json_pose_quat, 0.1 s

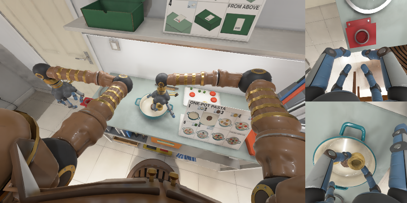R 582 29 101, 0 0 -100, -81 58 0, 50, tips 0 -34 179, 138 0 165, 0 35 179, -131 0 169. L 475 649 170, 0 0 -100, 50 -87 0, 54, tips 0 37 179, 36 0 179, 0 -36 179, -36 0 179. Base. Camera 110 13 818, 58 9 -81, 15 -99 0
{"right": {"position": [0.582, 0.029, 0.101], "rotation": [0.002, -0.458, 0.889, 0.000], "gripper": 0.050, "thumb": [0.000, -0.034, 0.179], "index": [0.138, 0.000, 0.165], "middle": [0.000, 0.035, 0.179], "ring": [-0.131, 0.000, 0.169]}, "left": {"position": [0.475, 0.649, 0.170], "rotation": [0.000, 0.966, 0.259, -0.001], "gripper": 0.054, "thumb": [0.000, 0.037, 0.179], "index": [0.036, 0.000, 0.179], "middle": [0.000, -0.036, 0.179], "ring": [-0.036, 0.000, 0.179]}, "base": [0.000, 0.000, 0.000]}

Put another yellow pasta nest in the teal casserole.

{"right": {"position": [0.582, 0.030, 0.071], "gripper": 0.035, "thumb": [0.000, -0.029, 0.178], "middle": [0.000, 0.029, 0.177], "ring": [-0.132, 0.000, 0.168]}, "left": {"rotation": [-0.001, 0.966, 0.259, -0.001], "thumb": [0.000, 0.037, 0.178], "index": [0.037, 0.000, 0.178], "middle": [0.000, -0.037, 0.178], "ring": [-0.037, 0.000, 0.178]}}
